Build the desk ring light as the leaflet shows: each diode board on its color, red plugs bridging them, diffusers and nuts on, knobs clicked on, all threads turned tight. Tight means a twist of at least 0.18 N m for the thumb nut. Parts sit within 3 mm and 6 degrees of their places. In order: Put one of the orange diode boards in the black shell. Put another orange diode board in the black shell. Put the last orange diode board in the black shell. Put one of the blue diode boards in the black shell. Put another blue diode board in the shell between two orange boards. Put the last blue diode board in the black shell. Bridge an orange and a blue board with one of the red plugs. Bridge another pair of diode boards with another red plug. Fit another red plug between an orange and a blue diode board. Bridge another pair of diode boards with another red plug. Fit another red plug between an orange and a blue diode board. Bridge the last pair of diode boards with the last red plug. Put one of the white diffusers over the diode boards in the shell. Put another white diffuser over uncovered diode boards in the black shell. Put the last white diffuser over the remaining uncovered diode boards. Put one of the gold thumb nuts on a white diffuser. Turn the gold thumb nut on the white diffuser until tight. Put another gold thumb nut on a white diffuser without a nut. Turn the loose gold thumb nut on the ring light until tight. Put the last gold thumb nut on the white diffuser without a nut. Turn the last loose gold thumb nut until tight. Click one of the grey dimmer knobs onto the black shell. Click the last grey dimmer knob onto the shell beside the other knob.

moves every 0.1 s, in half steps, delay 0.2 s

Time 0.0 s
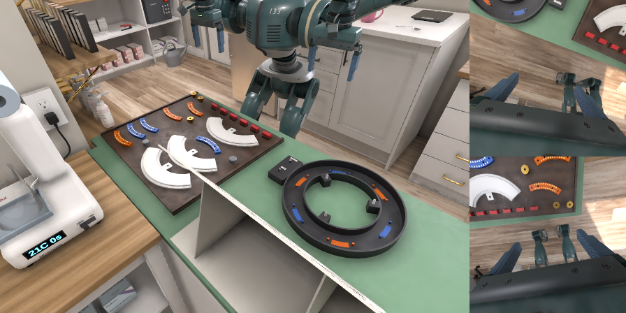C541 R473580502500600500425500566110e437537568 L566582437500600500424500565110e627536480

hold
B500501497
B499505489
B498510478
B498515467
B498520456
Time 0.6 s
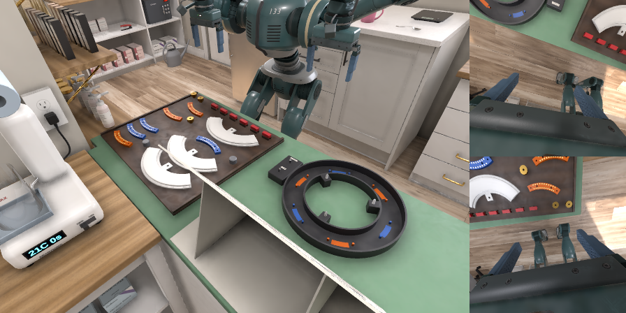C541 R473580504500600500428500569110e439537570 L562582435500600500427500569110e625536476

B498524446
B497528438
B497530432
B496533427
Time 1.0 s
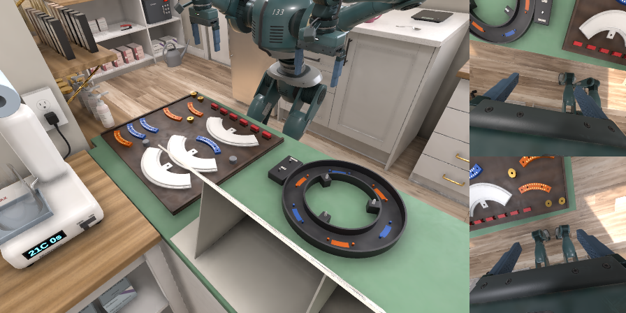C541 R470580510500600499438500578110e447537581 L549582429500600500438500578110e617536459

B497535422
B497536421
B497536419
B497536420
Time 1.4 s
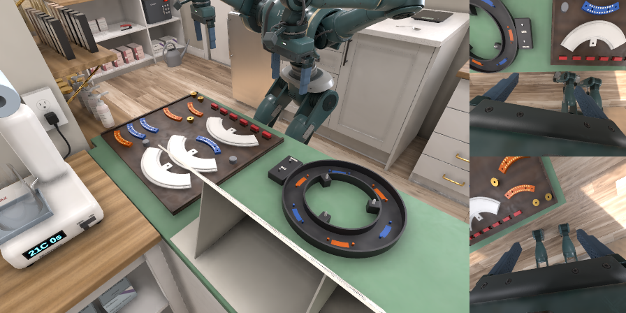C541 R469580521500600499460500592110e462537594 L525582423500600500459500591110e600536438

B497534423
B497532427
B497530432
B497527440
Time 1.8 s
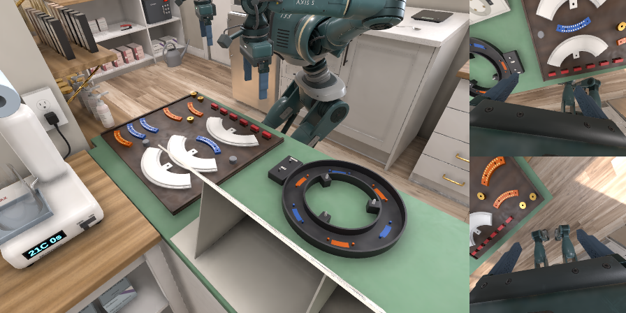C541 R470580531500600500481500598110e480537604 L502582423500600500481500598110e579536420

B497524448
B498519458
B498514468
B499509478
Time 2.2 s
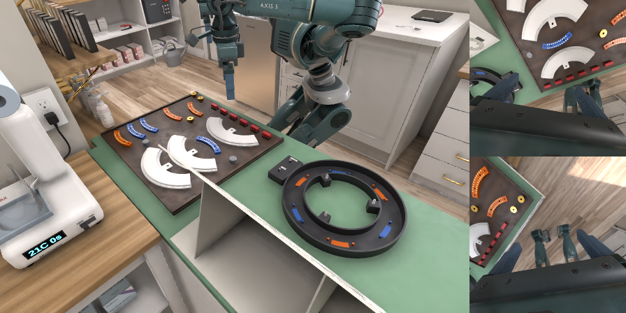C541 R471580537500600500495500600110e493537608 L488582425500600500495500600110e562536411

B499504490
hold
hold
hold
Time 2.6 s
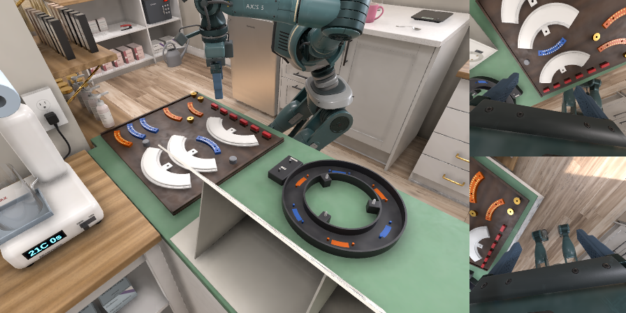C541 R472580538500600500498500600110e496537609 L485582426500600500498500600110e558536409

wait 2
L502502499
L502506496503500501500
L504512492507500503500e510510493
L504516488509500503500e516514491
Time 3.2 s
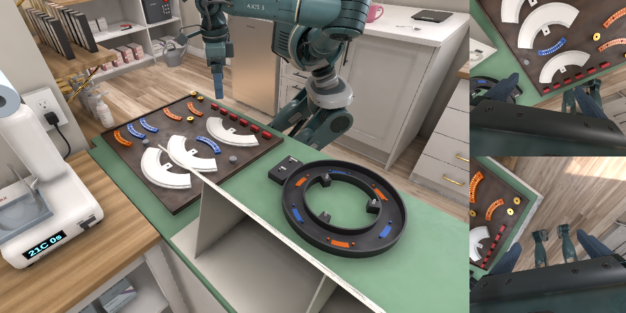C541 R472580538500600500498500600110e496537609 L486582426500600500498500600110e558537408

L505522487511502505500e518522488
L506528488513502505500e519530485
L506534491516504506500e520534484
L504542492517504508500e520540484
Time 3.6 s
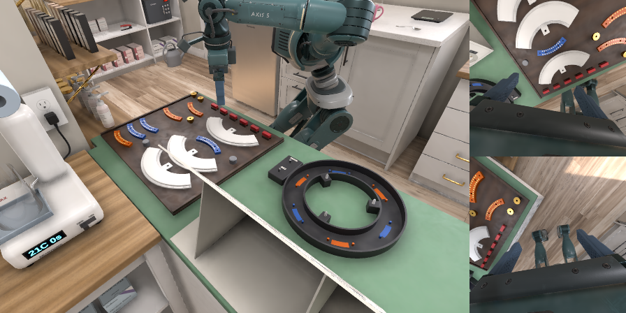C541 R472580538500600500498500600110e496537609 L486586423497600507499493600110e562542406

L502548496520506508500e520544484
L499554506523508509500e516556481
L494558516525512512500e512560482
L489560527526514514500e504562485
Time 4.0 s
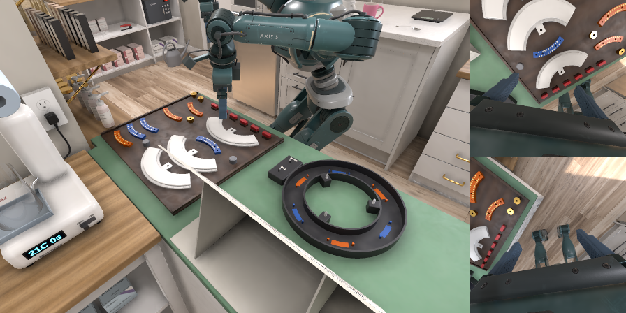C541 R472580538500600500498500600110e496537609 L487595422493597522503479598110e566552402

L486560539526518514500e501566487
L480562555526520514500e488570489
L475560566526524516500e477570491
L472550565522526514500e469570497
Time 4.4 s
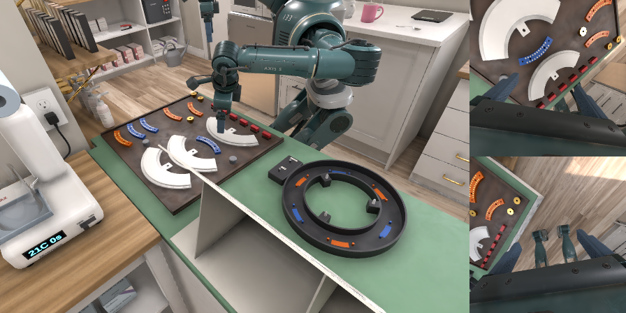C541 R472580538500600500498500600110e496537609 L485608429488590541517461590110e566566399

L472536558517526510500e457568501
L470524552509528506500e447558505
L469516553505532507500e436544510
L466508557502536506500e430536514
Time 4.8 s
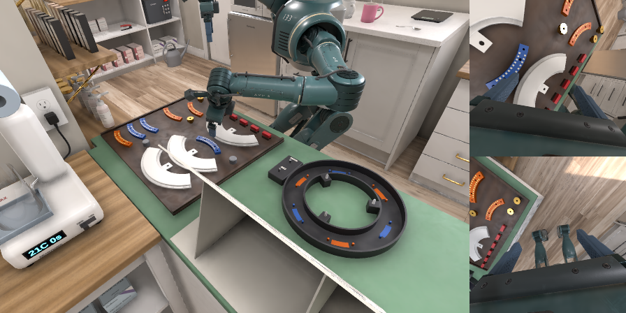C541 R472580538500600500498500600110e496537609 L479618442490582556537451579110e557580399

L467504561496536505500e421526520
L465502565492534506500e418518525
L460502569486532505500e412506531
L459500572482528502500e407492537
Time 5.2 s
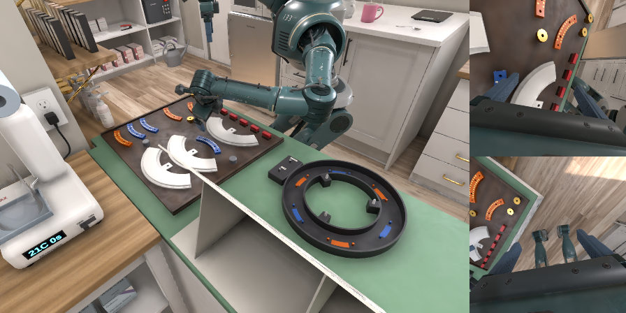C541 R472580538500600500498500600110e496537609 L472620455501582557558453566110e541586404

L460496569478524503500e412484541
L464490564475524505500e417474545
L465486555471522508500e427468545
L470482548471518510500e437458543
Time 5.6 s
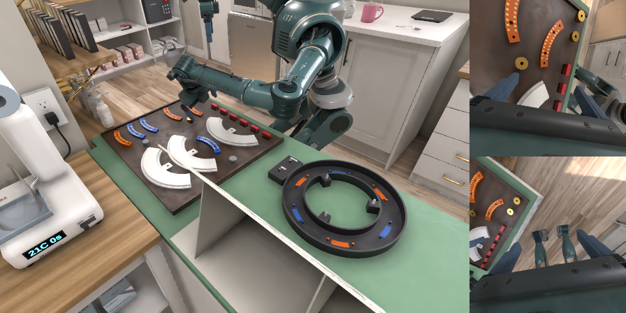C541 R472580538500600500498500600110e496537609 L463619469510589544572463559110e522583413

L471480539471516510500e445456543
L473478531472514509500e451458541
Re500496500 L476478526474512511500e461458539
L480478521475510510500e469460536
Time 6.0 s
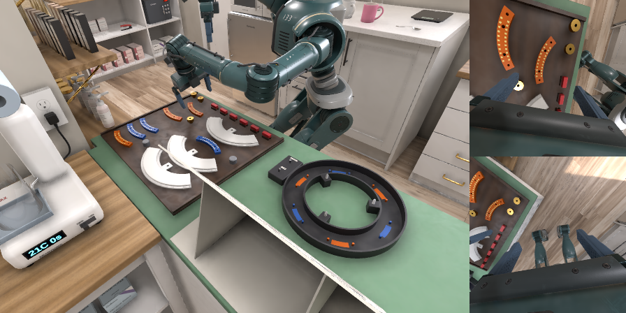C541 R472580538500600500498500600110e496537609 L457615479508597522582481554110e510574422

L483480514480508509500e475464531
L485482510483504507500e483472524
L488486508487504506500e488478518
L493492505492502503500
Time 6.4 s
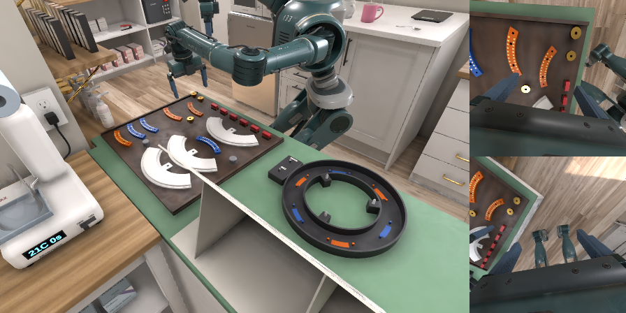C541 R472580538500600500498500600110e496537609 L453611483502600505586495551110e504566429

L497496502497502502500
hold
hold
L500514500500500500460
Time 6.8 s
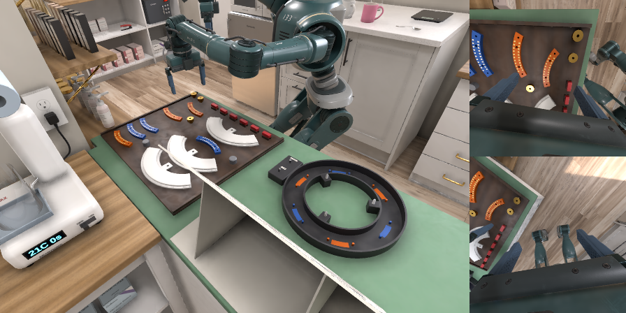C541 R472580538500600500498500600110e496537609 L452609484500600500587500549110e503565430

L500530500500500500460
L500552500500498500460
L500566500500498500460
L502558499500500500460
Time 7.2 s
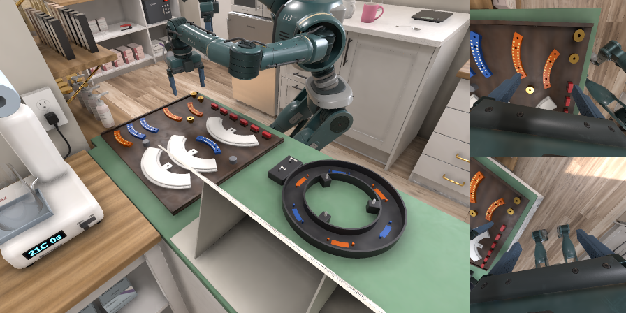C541 R472580538500600500498500600110e496537609 L451613484500600500587500550092e503567430

L500540500502500499460
L500518500500500500460
L501506502500500500500
hold
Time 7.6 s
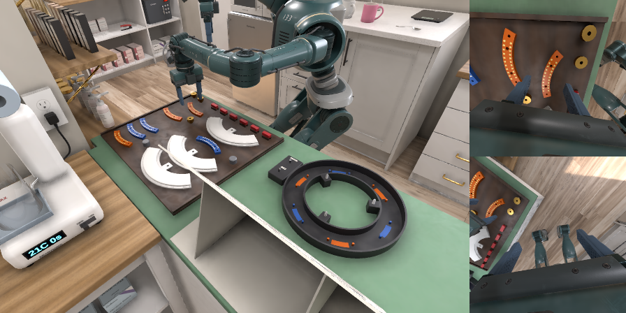C541 R472580538500600500498500600110e496537609 L451624484500600500586500550056e503572429

hold
hold
hold
hold
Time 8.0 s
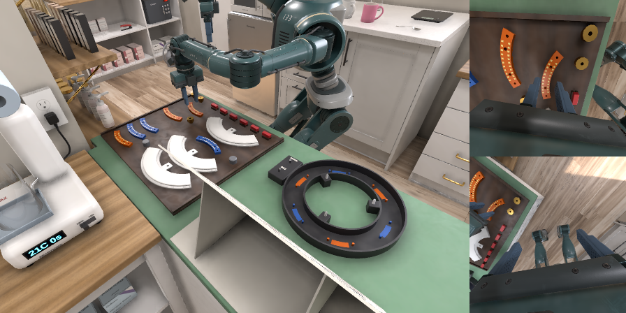C541 R472580538500600500498500600110e496537609 L452624484500600500587500550030e503572429

L499508498
L498518497
L498528497e500506500
L498530497e500504500
L499526498
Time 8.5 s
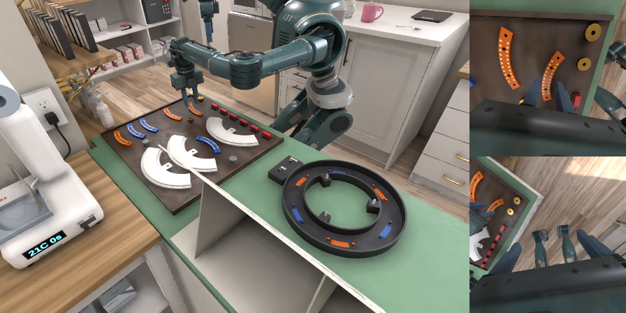C541 R472580538500600500498500600110e496537609 L451628483500600500587500550030e504573429

L500522500
L500514500500502500500
L500508500
L500504500
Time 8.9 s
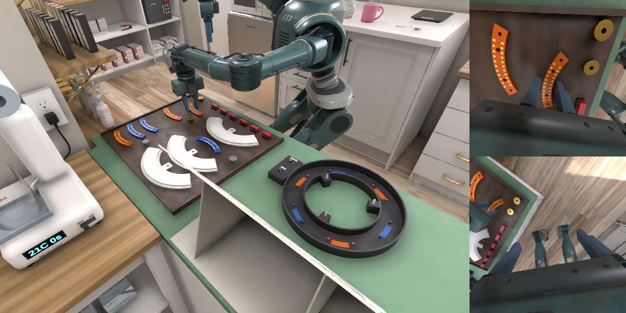C541 R472580538500600500498500600110e496537609 L451632483500600500587500550030e504574429

hold
hold
L501500502500500500480
hold
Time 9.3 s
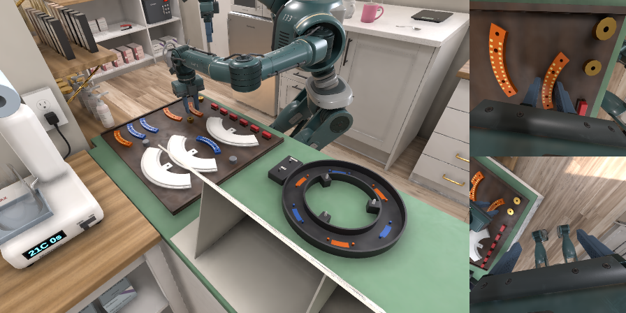C541 R472580538500600500498500600110e496537609 L451633483500600500587500549030e504575429

hold
hold
hold
hold
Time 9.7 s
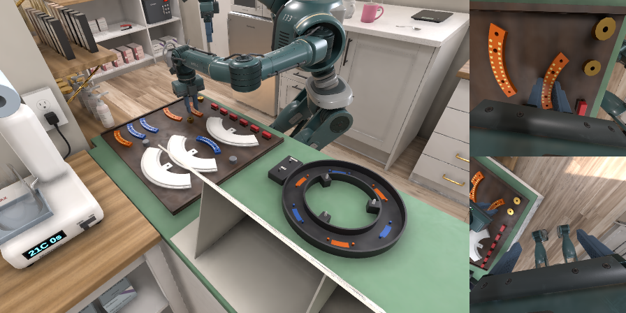C541 R472580538500600500498500600110e496537609 L451633483500600500587500549020e503575429

L500484500
L501466497
L510446483500494500500
L523438463500490500500
L542450435500482500500
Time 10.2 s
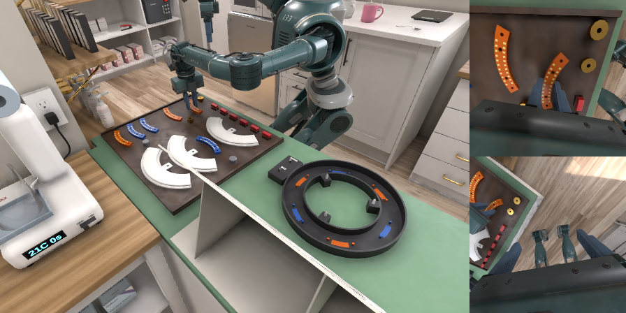C541 R472580538500600500498500600110e496537609 L453625481500600500586500552020e505572428

L560472410500476500500
L571490398500472500500
L573498394502470499500e603502427
Re500500500 L573500391501470497500e608500438
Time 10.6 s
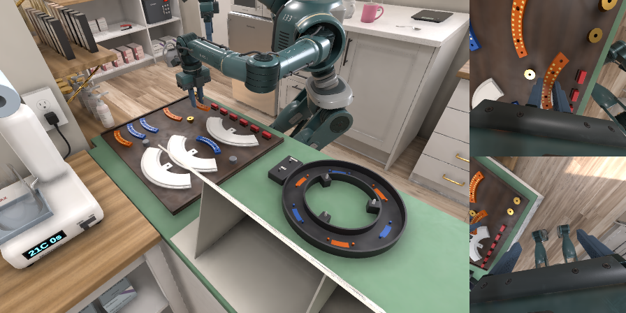C541 R472580538500600500498500600110e496537609 L463619465499600500577501564020e519571414

L573500391499470498500
L573502394499470498500
L573498391499472498500
L572500393499474498500
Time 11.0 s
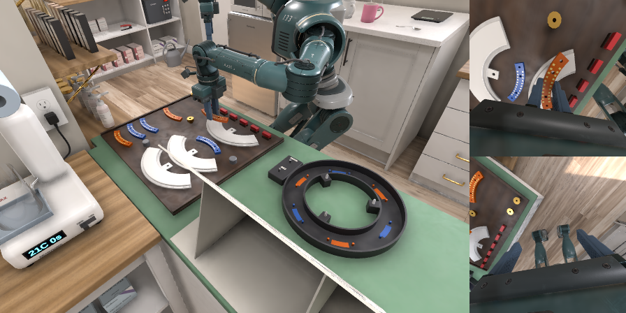C541 R472580538500600500498500600110e496537609 L479619442499600500561500579020e543572402

L572500390500476500500
L572500390500478500500
L572500393499480498500
L572500393499484498500
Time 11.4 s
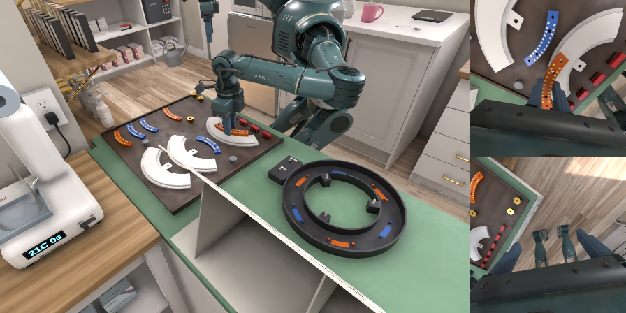C541 R472580538500600500498500600110e496537609 L494619419499600501546500589020e567574399

L571500391497486499500e578510514
L571500391498486501500e569512516
L572500390500488500500e559510515
L572500393499492498500e546506514
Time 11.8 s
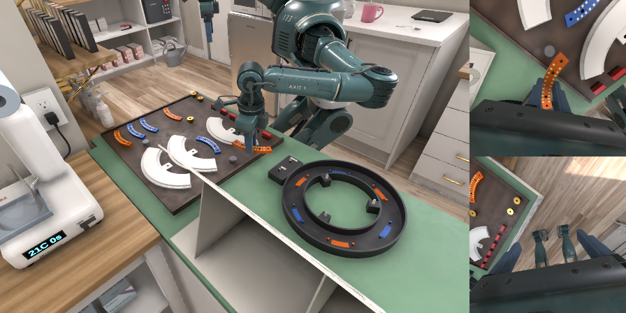C541 R472580538500600500498500600110e496537609 L509619395499600500535500594020e584576401

L573500391497494499500e538504513
L572498390497496499500e526500509
L572498390e516498506
L571498391497498499500e503498501
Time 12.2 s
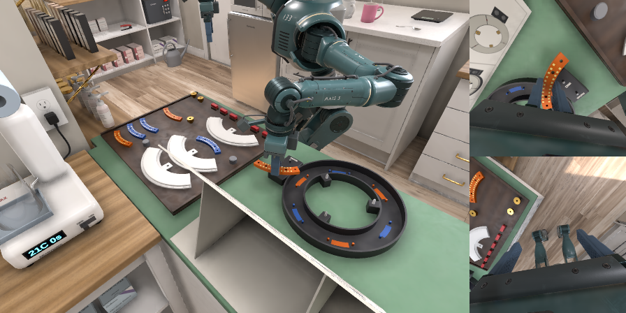C541 R472580538500600500498500600110e496537609 L525619372500600501531500595020e592577404

L571500391e492498496
L571500388497498499500
L569504392
L561514402497498499500
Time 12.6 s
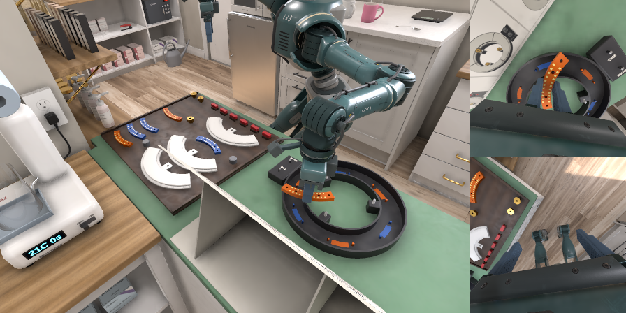C541 R472580538500600500498500600110e496537609 L540620349499600501530499596020e591576403

L551526419
L531532447
L513532477
L500520493
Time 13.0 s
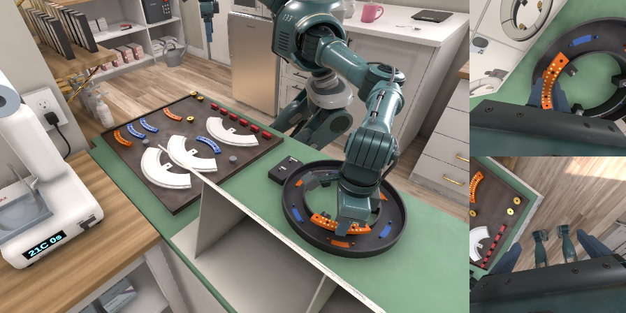C541 R472580538500600500498500600110e496537609 L551624333499600501529500596020e583575401

hold
hold
hold
hold
hold
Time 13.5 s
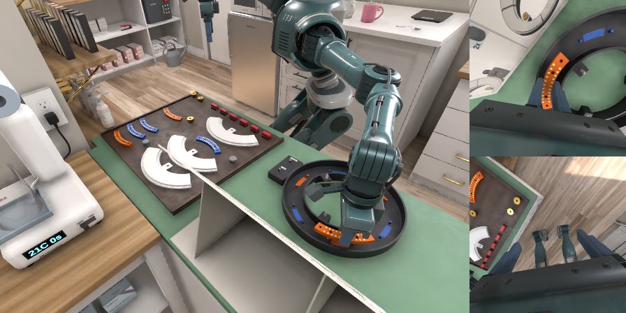C541 R472580538500600500498500600110e496537609 L551627332499600500529500596020e583575401

hold
L499504506
L500508510501500497500
L500512507
L499516503
L498518501
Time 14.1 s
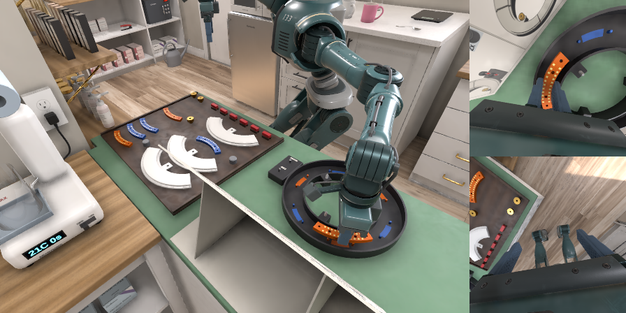C541 R472580538500600500498500600110e496537609 L551629333501600500529500596020e584575401

L500516500
L500514500
L500514500
L500514500
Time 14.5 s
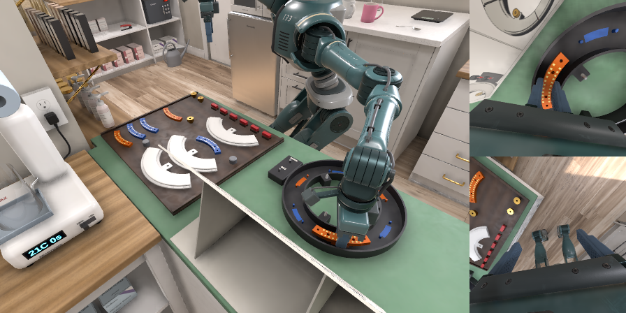C541 R472580538500600500498500600110e496537609 L551632333501600500529500596020e584576401

L500518500
hold
hold
L500508500
L500496500
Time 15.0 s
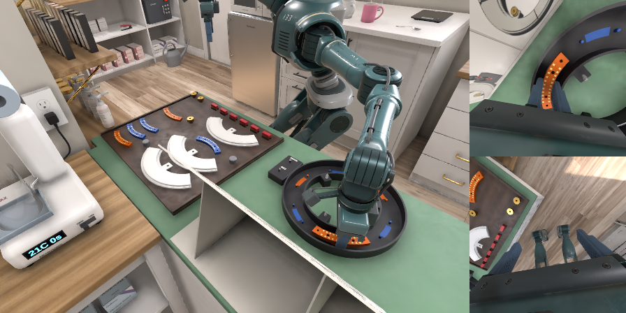C541 R472580538500600499498501600110e496537609 L551632333500600499529501596020e584576401

L500484500
L500472500500500500500
L500474500
L499486498503500501500
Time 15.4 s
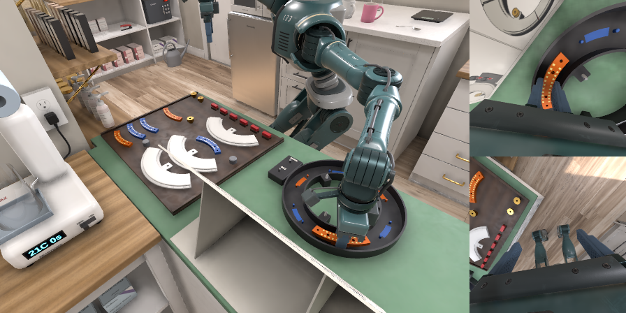C541 R472580538500600500498500600110e496537609 L551630333500600500529500596020e584576401

L499494498
L500498500
hold
hold
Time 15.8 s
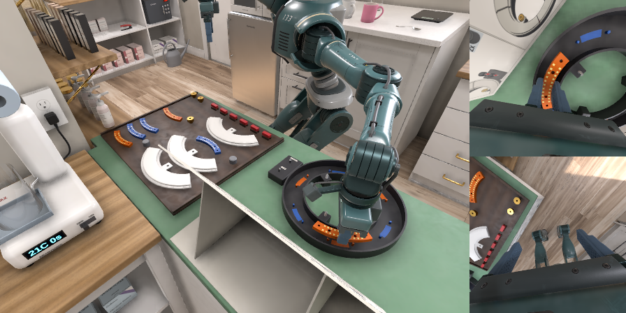C541 R472580538500600500498500600110e496537609 L551627333500600501529499596020e583575401

hold
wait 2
L502504499497498499500
L504508499
L504512499
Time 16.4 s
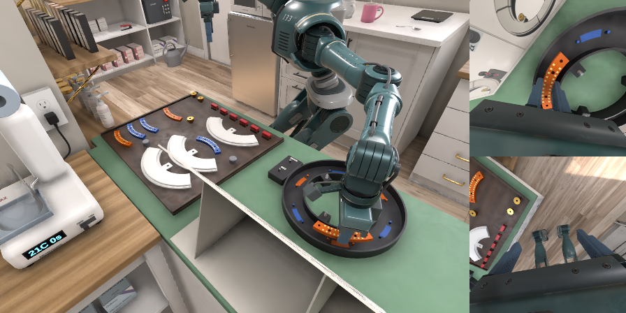C541 R472580538500600500498500600110e496537609 L551628333500600501528499596020e583575401

L500514500
L499516498
L500518500
L500516500
